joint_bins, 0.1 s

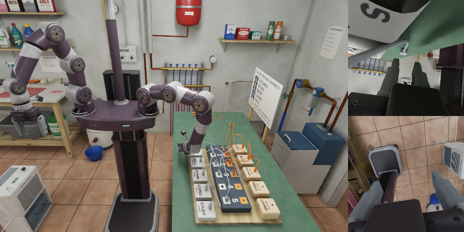R joints 31 -2 14 128 0 40 -31, 285 -324 318, 0 0 -100, 0 -100 0, 94. L joints 59 73 9 111 -51 45 13, 32 383 51, -78 -23 -58, 28 -96 0, 27. Torso joints 896. Base. Camera 1032 324 823, -88 0 -48, 0 100 1

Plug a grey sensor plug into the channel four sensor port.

128 128 128 128 128 128 128 255 132 129 131 128 119 127 135 73 128 128 128 128
